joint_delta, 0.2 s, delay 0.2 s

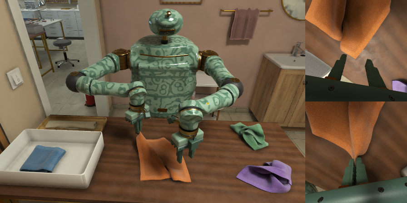R joints 95 35 -91 119 120 -108 68, 407 -113 80, -1 0 -100, 77 -64 0, 4. L joints 96 14 -84 64 122 -115 -63, 596 94 106, 0 1 -100, -51 86 0, 44. Torso joints 296. Base. Camera 1153 0 686, -86 -5 -51, -6 100 0

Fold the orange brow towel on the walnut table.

R507443494470501507527497 B500472500
